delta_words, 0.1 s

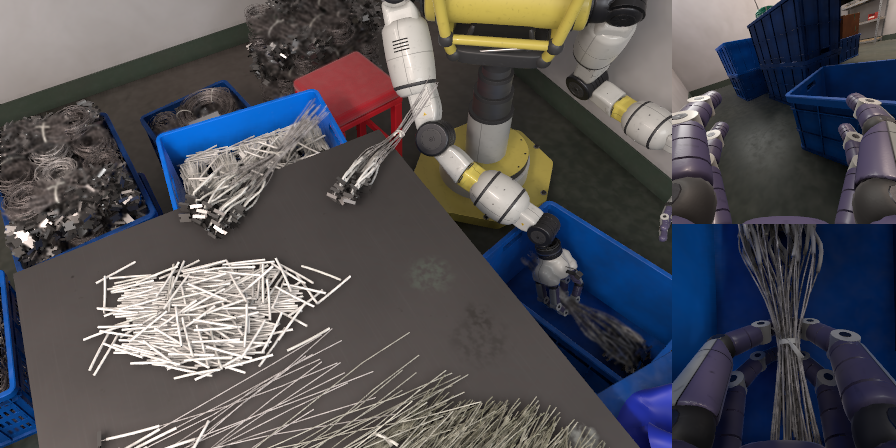R 642 1914 1156, 29 90 -33, -77 1 -64, 0, tips 29 -11 232, 29 8 229, -29 1 232, -29 -17 234. L 1042 1612 1230, -22 7 -97, -94 23 23, 202, tips 29 117 235, 29 -117 234, -29 -117 234, -29 117 234. Camera 1966, -7 77 64, 100 9 0

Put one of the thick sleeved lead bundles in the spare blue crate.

R left 1 tipleft 1t501519490i500474486m500466480r500541479 L right 0 tipaway 0
